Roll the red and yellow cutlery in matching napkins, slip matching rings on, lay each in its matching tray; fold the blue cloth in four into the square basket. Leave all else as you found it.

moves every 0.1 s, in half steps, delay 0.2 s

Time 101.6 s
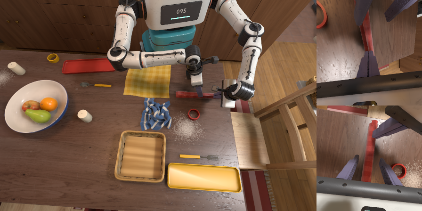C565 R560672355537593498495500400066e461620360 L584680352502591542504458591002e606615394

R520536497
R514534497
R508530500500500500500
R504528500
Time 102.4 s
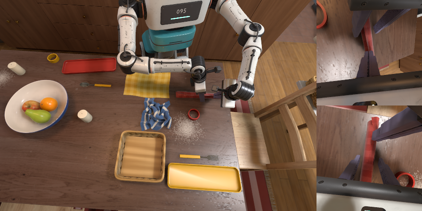C565 R567686355534594498495500400058e468626361 L584680352502591542504458591002e606615394

hold
hold
R500500500
R500500500500500500494
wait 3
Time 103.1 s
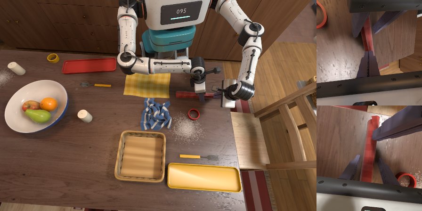C565 R567687355534594498495500400058e468627361 L584680352502591542504458591002e606615394

R500500500500500500494
hold
R500500500500500500494
hold
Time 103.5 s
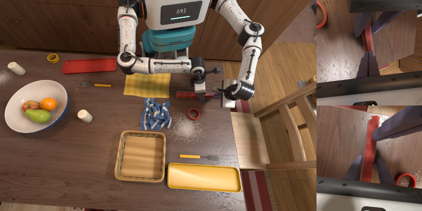C565 R567687355534594498495500400046e468627361 L584680352502591542504458591002e606615394

R500500500500500500494
hold
R500500500500500500494
hold
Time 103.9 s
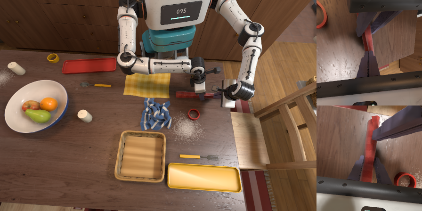C565 R567687355535594498495500400034e468627361 L584680352502591542504458591002e606615394

R500500500500500500494
hold
R500500500500500500494
hold
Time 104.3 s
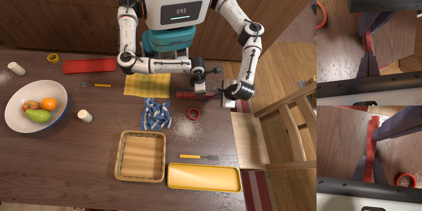C565 R567687355535594498495500400022e468627361 L584680352502591542504458591002e606615394

R500500500500500500494
hold
R500500500500500500494
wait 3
L500502498498500500507
L500502496494500500500
L500502494492500500512
L498502492492500500500
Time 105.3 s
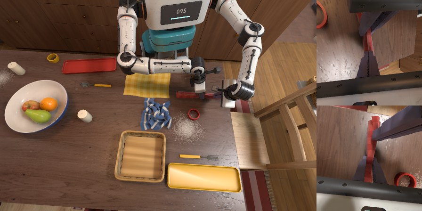C565 R567687355535594498495500400018e468627361 L584680351502591542504458591002e606615394

L498504490490500502500
L500502488486500501500
L501502484482500501500e529486513
L499502482478500501500
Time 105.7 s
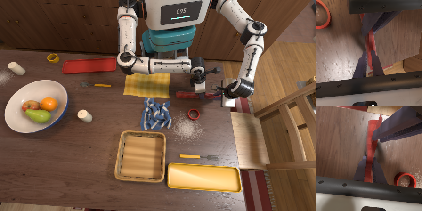C565 R567687355535594498495500400018e468627361 L584681350502593536504464593014e610614396

L499502480476500501506
L499496478476500501500
L499488478478500501515
L499476478482500501500
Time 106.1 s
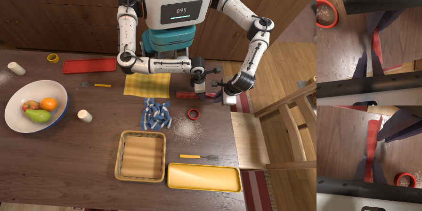C565 R567687355535594498495500400018e468626361 L584682346501598520505480598014e617612399

L499466476486500501523
L499462478488500502500
L499466482490500502503
L500476488494500500500
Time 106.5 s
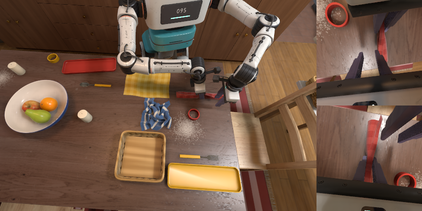C565 R567687355535594498495500400018e468626361 L583676341501600505505495600037e621609402

L500486492
L498494496498500500500
hold
hold
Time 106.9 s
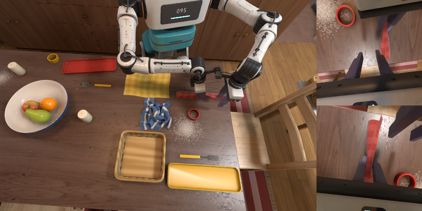C565 R567687355535594498495500400018e468626361 L583671338500600500505500600040e621607402

hold
R500494500 L500500498
R498486502 L500498492
R494474506 L499496486
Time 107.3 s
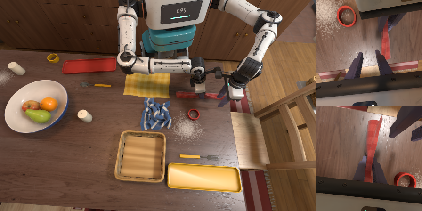C565 R567687355534594498495500400018e468626361 L583671337500600500505500600040e621607402

R492462508 L499494480500500500503
R490452510 L495492476
R485450513500500498500 L491492474500500500511
R479454515500500492500 L481494475
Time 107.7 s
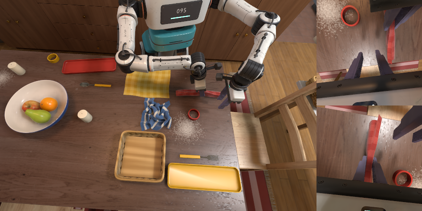C565 R565680356535594498495500400018e467624361 L583670334500600500505500600040e619606401

R473460519501500486500e446488500 L473496479500500500512
R467464521499498480500 L463498482e461490484
R465468523499498478500 L457498484498500500512e461490484
R465470525501500478500 L457498484
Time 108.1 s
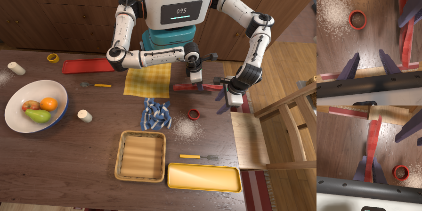C565 R560670360542591498495500400018e460620361 L578669329500600501505499600063e611606397

R465470525501500478500 L457502486500500500508
R465472525501500478500 L454506488
R465476523499500478500 L452508490
R469482521499498478500 L452514494
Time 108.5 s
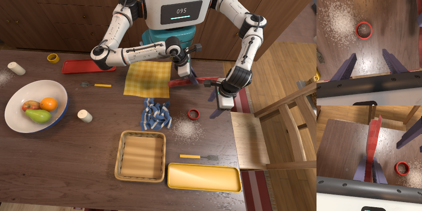C565 R552663365557582497495500400018e442623364 L568669326500600500505500600083e602605394

R471488521499498476500 L452518500
R475492519501500478500 L456520502
R479494515501500482500 L460518500500500500503
R486496511500500488500 L472514499
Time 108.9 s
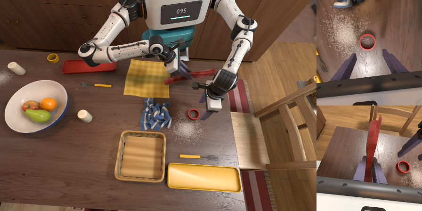C565 R545660370571571497495500400018e425627371 L557672325500600500505500600083e593607391

R492496508500500492500 L484508499
R496498502 L494504502
L498502500500500500503
R500500500
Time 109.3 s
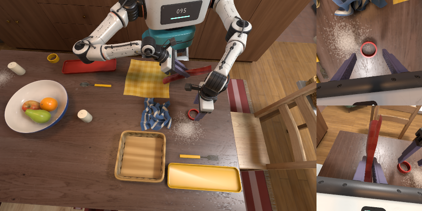C565 R542659372577564497495500400018e417629378 L552674325500600500505500600086e588609391

hold
hold
hold
L500504500
L500508500
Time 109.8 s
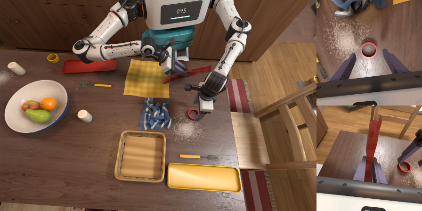C565 R542659372576564497495500400018e417629378 L552675325500600500505500600086e588609391

L500518500
L500526500
L498532500
L498534500
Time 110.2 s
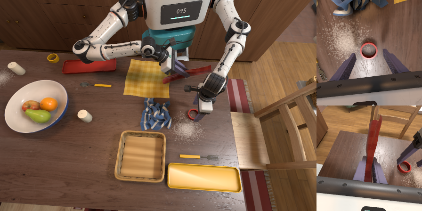C565 R542659372576564497495500400018e417629378 L552678325500600500505500600086e588611391

L498532498
L498528498
L498520500e500502500
L500512500
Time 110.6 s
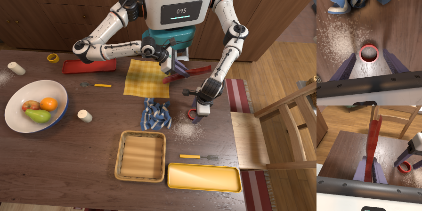C565 R542659372576564497495500400018e417629378 L552685325500600500505500600086e587614390

hold
hold
hold
L500500500500500500494
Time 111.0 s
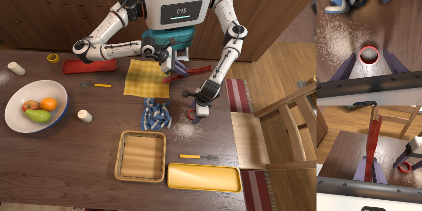C565 R542659372576564497495500400018e417629378 L551687325500600500505500600086e587615390

hold
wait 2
L500500500500500500494
hold
L500500500500500500494
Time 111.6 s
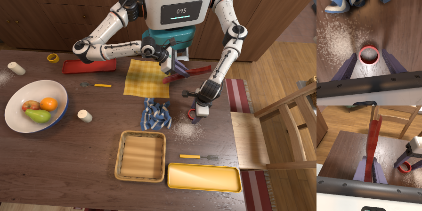C565 R542659372576564497495500400018e417629378 L551687325500600500505500600074e587615390

hold
L500500500500500500494
hold
L500500500500500500494
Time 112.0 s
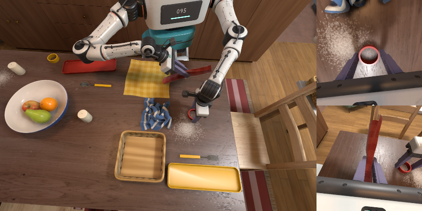C565 R542659372576564497495500400018e417629378 L551687325500600500505500600062e587615390

hold
L500500500500500500494
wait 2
L502492500
L506482500
L512466500
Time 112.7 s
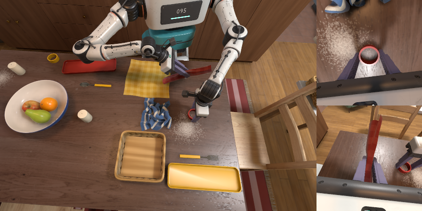C565 R542659372576564497495500400018e417629378 L551687325500600500505500600061e587615390

L518454503
L522446507500500504500
R500500500498500500500 L526446511500500508500
L531448517501500516500
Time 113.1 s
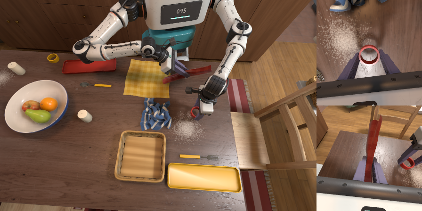C565 R542659372576564497495501400018e417629378 L554679325500600500505500600061e590612391

L535454523503500522500
L537456528503500526500
L537458530503500528500
L539458530501500530500e579500535
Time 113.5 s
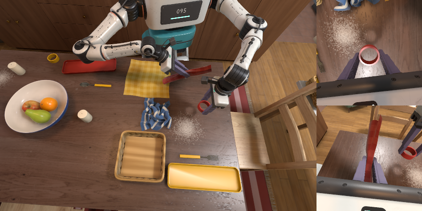C565 R542659372576564496495500400018e417629378 L562668329486599500505500600061e604608394

L539458530501500530500e572502539
L539458530503500530500e559506534
L537458530503502530500
L535456531503502528500
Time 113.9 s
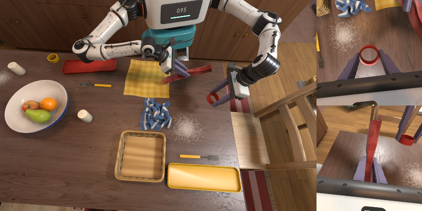C565 R542659372576564496495500400018e417628378 L570658336464593501504501600061e622608402

L533458535503500528500
L520464543503500530500
L508470550503500530500
L498472556503500528500
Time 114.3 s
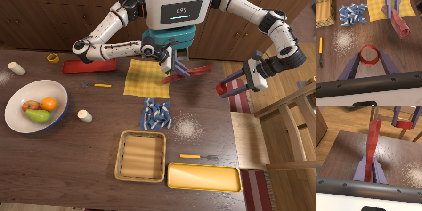C565 R542659372576564496495500400018e417629378 L578648343444583502505500600061e633611411

L490474562501500530500
L485476565501500530500e544522562
L487478566503502530500
L488478560503502528500
